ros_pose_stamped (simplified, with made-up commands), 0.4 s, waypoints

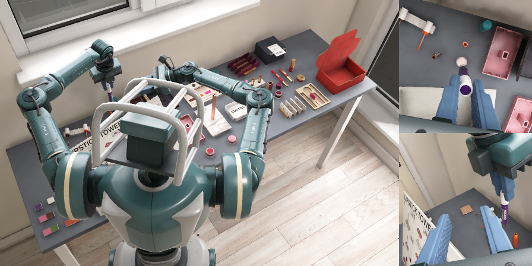R 523 109 346, -10 95 -29, 99 11 0, 38. L 591 235 283, 13 9 -99, 52 -85 0, 16. Base. Camera -460 -88 1366, 60 -3 -80, -1 -100 2
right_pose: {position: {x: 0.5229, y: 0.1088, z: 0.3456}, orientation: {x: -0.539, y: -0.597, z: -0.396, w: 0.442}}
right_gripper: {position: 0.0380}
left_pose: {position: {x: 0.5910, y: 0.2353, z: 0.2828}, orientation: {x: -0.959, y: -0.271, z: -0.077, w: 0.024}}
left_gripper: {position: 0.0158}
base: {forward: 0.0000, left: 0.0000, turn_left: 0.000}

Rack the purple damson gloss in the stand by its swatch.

right_pose: {position: {x: 0.5225, y: 0.1084, z: 0.3458}, orientation: {x: -0.538, y: -0.597, z: -0.397, w: 0.442}}
left_pose: {position: {x: 0.5906, y: 0.2349, z: 0.2832}, orientation: {x: -0.959, y: -0.271, z: -0.076, w: 0.025}}
left_gripper: {position: 0.0000}
base: {forward: 0.0166, left: -0.0292, turn_left: 0.002}
